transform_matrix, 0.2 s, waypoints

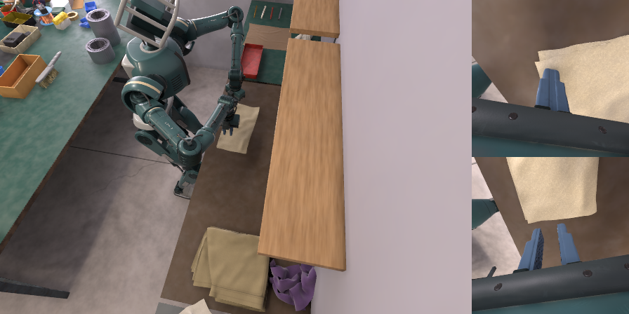R 370 -132 902, 0 0 -100, 100 0 0, 22. L 355 154 808, 0 0 -100, 83 -56 0, 0. Base. Camera 548 -892 1929, -9 52 -85, 98 18 0
right matrix: -0.002 1.000 0.001 0.370 1.000 0.002 -0.002 -0.132 -0.002 0.001 -1.000 0.902; gripper: 0.022
left matrix: 0.564 0.826 -0.001 0.355 0.826 -0.564 -0.001 0.154 -0.001 0.000 -1.000 0.808; gripper: 0.000
base: 0.000 0.000 0.000

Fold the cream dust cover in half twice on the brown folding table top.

right matrix: -0.002 1.000 0.000 0.370 1.000 0.002 -0.002 -0.132 -0.002 0.000 -1.000 0.902
left matrix: 0.571 0.821 0.000 0.354 0.821 -0.571 -0.001 0.154 -0.001 0.001 -1.000 0.800
